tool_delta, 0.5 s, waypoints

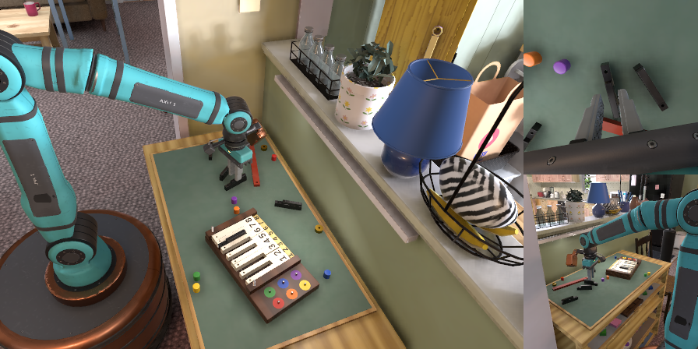R -43 803 851, 0 100 0, -66 0 75, 21. Camera 863, 4 68 73, 100 -5 0

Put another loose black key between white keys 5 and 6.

R500500519500501499500
